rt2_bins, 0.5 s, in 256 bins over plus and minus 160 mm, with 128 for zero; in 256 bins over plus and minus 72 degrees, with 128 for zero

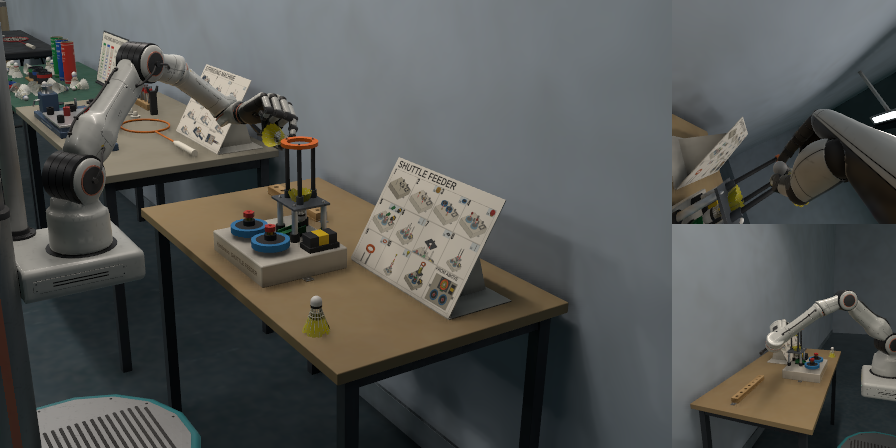R 657 33 290, -14 -88 -44, 53 -45 72, 10, tips 21 43 177, 22 85 179, 9 62 98, -14 58 87, -31 56 79. Base. Camera -409 -1990 875, 49 80 -35, 86 -52 0

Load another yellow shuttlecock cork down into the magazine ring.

0 121 98 153 115 162 123 255 129 128 128 128 128 128 128 128 128 128 128 128 128 129 127 128 128 128
